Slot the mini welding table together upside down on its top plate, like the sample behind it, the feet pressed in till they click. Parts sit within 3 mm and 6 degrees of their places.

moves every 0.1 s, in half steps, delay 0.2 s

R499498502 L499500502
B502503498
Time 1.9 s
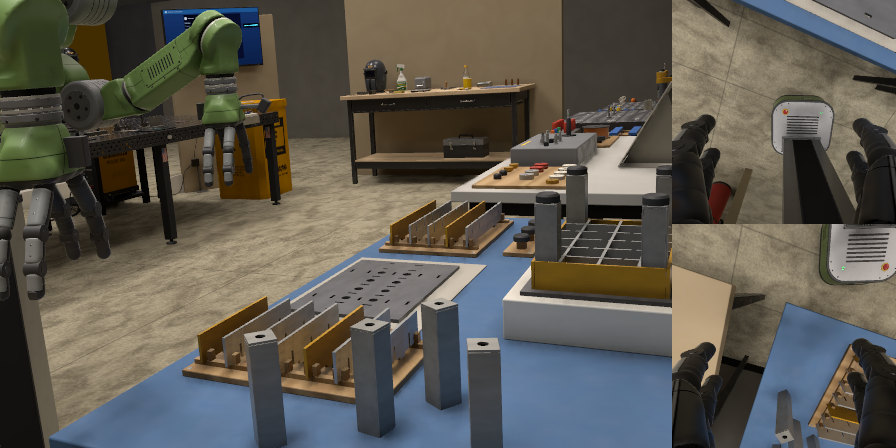C512 R421544437500600500513500599126t518426647i518574647m482574647r482426647e379504498 L446543594500600500486500401126t518574647i518426647m482426647r482574647e377508617

B506510493
B513519485
B520528478
B525536473
B530543468
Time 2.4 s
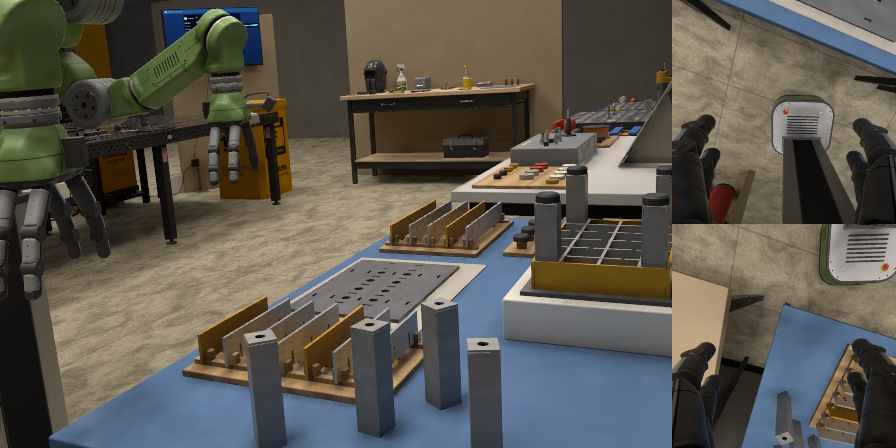C512 R420544439500600500517500599126t518426647i518574647m482574647r482426647e381503501 L450543595501600500483501401126t518574647i518426647m482426647r482574647e382508620

B534548463
B537551460
B538553458
L499498498 B538553459
B537552460
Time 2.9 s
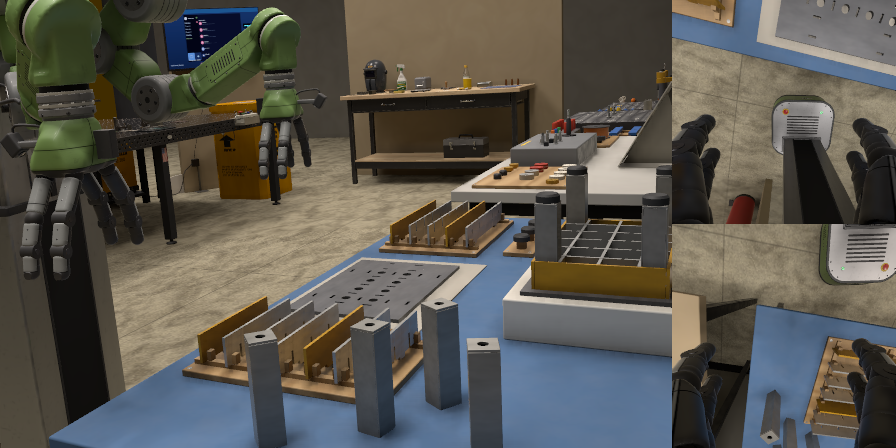C512 R425543454500600500530500596126t518426647i518574647m482574647r482426647e392503519 L475544605500600500470500404126t518574647i518426647m482426647r482574647e408508637

B535548463
B531543466
B526537471
B520530477
B515522484
